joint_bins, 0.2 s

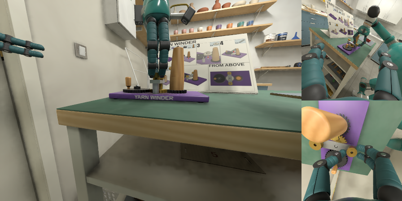R joints 135 46 -75 103 -70 93 83, 432 2 71, 0 -1 -100, -100 -9 0, 25, tips 0 -22 145, 12 20 146, -12 20 146. L joints 28 53 48 114 -48 82 -110, 407 315 157, 33 -94 -7, -88 -33 33, 126, tips 0 75 145, 12 -74 147, -12 -74 147. Torso joints 337. Base. Camera 182 4 44, 98 4 -18, 4 -100 0

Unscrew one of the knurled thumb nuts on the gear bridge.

135 129 120 128 132 123 213 36 128 131 129 128 125 129 128 126 129 128 128 128 128 128 128 128 255 128 128 128 128 128 128 128 128 128 128 128 128 128
